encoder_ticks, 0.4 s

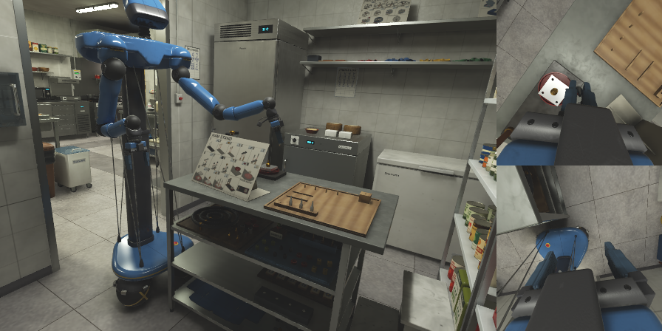R joints 0 -31 140 0 -100 -4, 269 -216 963, 15 0 -99, 8 -100 1, 94. L joints 14 49 61 -7 -90 19, 736 411 1098, 30 20 -93, 57 -82 1, 14. Torso joints 780. Base. Camera 1600 -988 1383, -59 76 -26, 78 62 5
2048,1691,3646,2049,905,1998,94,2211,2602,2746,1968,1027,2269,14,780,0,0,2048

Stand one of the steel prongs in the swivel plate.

2049,1691,3646,2049,905,1997,94,2230,2553,2713,1902,1080,2441,0,780,0,0,2048
